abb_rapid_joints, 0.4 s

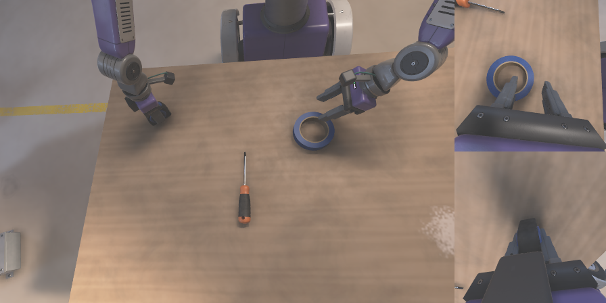R joints 23 66 -18 69 -5 34 32, 496 -436 496, 3 -5 -100, -83 -55 0, 36. L joints 6 69 -4 81 31 37 55, 515 61 531, -1 -56 -83, -100 2 0, 50. Torso joints 12. Camera 824 -125 1122, -30 -12 -95, -2 99 -12
T_ROB_R: MoveAbsJ [23.2,66.1,-17.5,68.9,-5.5,33.5,31.6], vmax, fine, tool0;
T_ROB_R: g_MoveTo 36.2;
T_ROB_L: MoveAbsJ [5.7,69.5,-4.4,80.6,31.4,36.9,55.3], vmax, fine, tool0;
T_ROB_L: g_MoveTo 50.2;
Set_torso [12.0];

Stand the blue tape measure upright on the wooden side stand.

T_ROB_R: MoveAbsJ [23.9,67.3,-17.2,67.9,-5.2,33.1,31.5], vmax, fine, tool0;
T_ROB_R: g_MoveTo 60.2;
T_ROB_L: MoveAbsJ [6.5,70.0,-3.7,80.5,32.1,36.3,54.9], vmax, fine, tool0;
